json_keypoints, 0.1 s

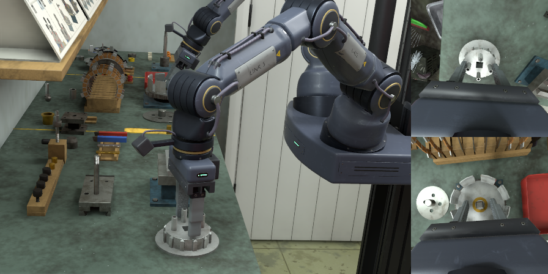R 510 -280 65, 50 0 -87, -1 -100 -1, 50. L 510 590 43, -1 -1 -100, 23 -97 0, 60. Base. Camera 602 1489 507, -12 -94 -33, -99 10 7
{"right": {"points": [450.2, -280.3, 168.7, 510.1, -245.3, 64.8, 509.5, -315.1, 64.3]}, "left": {"points": [510.4, 590.6, 163.3, 519.0, 551.1, 43.5, 500.3, 628.7, 43.1]}, "base": [0.0, 0.0, 0.000]}

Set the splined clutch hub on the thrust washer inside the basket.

{"right": {"points": [450.0, -280.5, 195.5, 510.1, -246.2, 91.4, 508.4, -316.0, 90.9]}, "left": {"points": [507.5, 581.4, 193.9, 515.4, 546.8, 74.1, 499.4, 614.7, 73.7]}}
